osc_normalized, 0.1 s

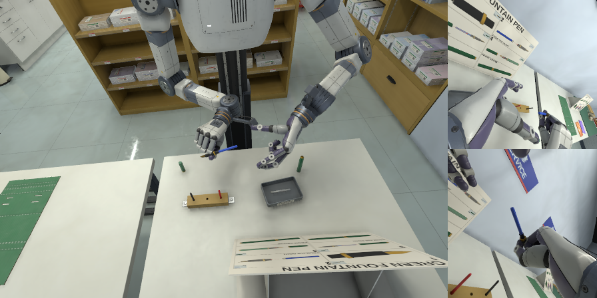R 429 -110 194, 65 -45 -61, 61 -17 78, 0, tips 35 65 103, 20 41 64, 6 40 64, -10 38 59, -22 37 55. L 436 56 247, -3 -97 -23, -92 -6 38, 96, tips 15 13 123, 24 -107 124, 6 -106 125, -10 -40 66, -21 -39 59. Base. Camera 863 4 755, -64 -7 -76, 2 99 -11

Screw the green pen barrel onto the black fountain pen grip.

[0.000, 0.000, 0.000, 0.000, 0.000, 0.000, 1.00, 0.000, 0.000, 0.000, 0.000, 0.000, 0.000, 0.000, 0.000, 0.000, 0.000, 0.000, 0.000, 0.000, 0.000, 0.000, -0.012, 0.062, -0.001, 0.114, -0.059, -0.056, -0.81, -0.002, -0.058, -0.001, 0.000, 0.061, 0.000, 0.000, 0.068, -0.006, 0.000, 0.000, 0.000, 0.000, 0.000, 0.000, 0.000, 0.000, 0.000]
